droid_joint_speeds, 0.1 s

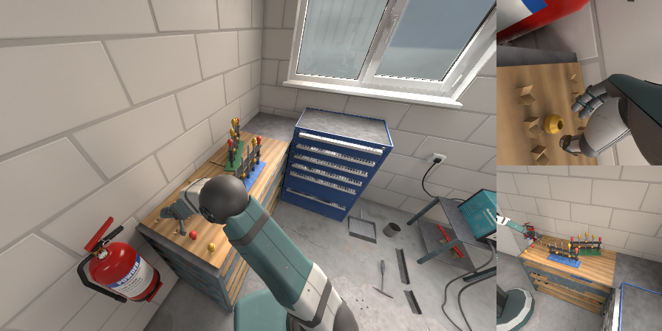R joints -49 46 96 -8 -44, 503 492 67, 49 -6 -87, 13 99 0, 39, tips 15 20 124, 24 74 125, 6 74 125. Torso joints 651. Base. Head -3 41. Camera 24 168 781, 76 -4 -65, -6 -100 0

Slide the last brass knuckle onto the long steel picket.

[0.01, 0.24, -0.07, -0.17, -0.01, 0.59, 0.000, 0.000, 0.000, 0.000, 0.000, 0.000, 0.000, 0.000, 0.000, 0.000, 0.000, 0.000, 0.00, 0.00, 0.00]
